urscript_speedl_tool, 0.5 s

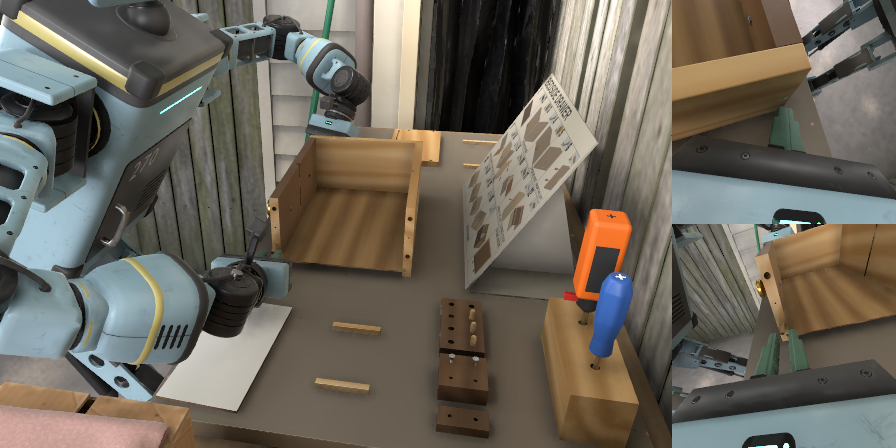R -110 484 810, 17 25 95, 98 0 -18, 14. L -45 485 1190, -37 80 -47, -79 0 62, 0. Base. Camera 551, 0 46 89, 100 0 0

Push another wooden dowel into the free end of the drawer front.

speedl(in_tool([0.004, 0.015, 0.019, 0.00, 0.00, 0.00]), a=5) # right
rq_move(222) # right
speedl(in_tool([0.001, -0.002, 0.002, 0.00, 0.01, 0.00]), a=5) # left
rq_move(255) # left
set_base([0.000, 0.000, 0.000])
